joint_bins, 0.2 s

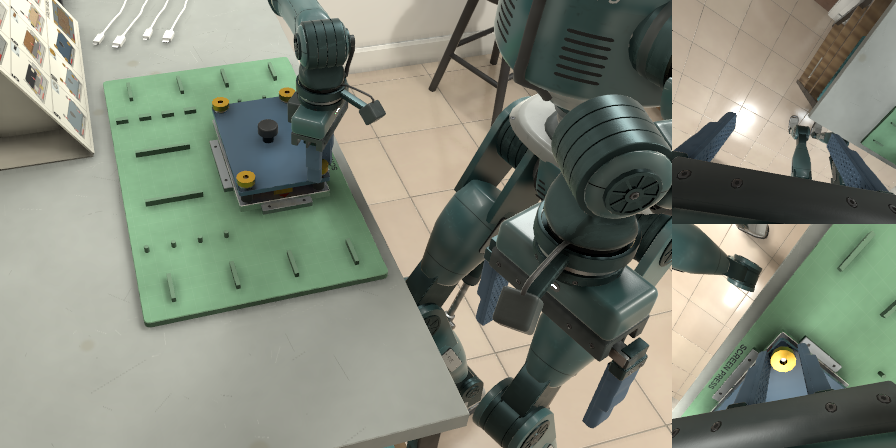R joints 45 53 -59 131 -114 100 124, 325 -197 65, 0 0 -100, 82 57 0, 34. L joints 124 53 -110 83 -71 100 -152, 489 343 319, 0 0 -100, 0 -100 0, 110. Torso joints 384. Base. Camera 864 553 842, -44 -57 -70, -81 58 3

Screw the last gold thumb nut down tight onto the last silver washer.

136 131 118 128 130 123 42 79 128 128 128 128 128 128 128 255 129 128 128 128
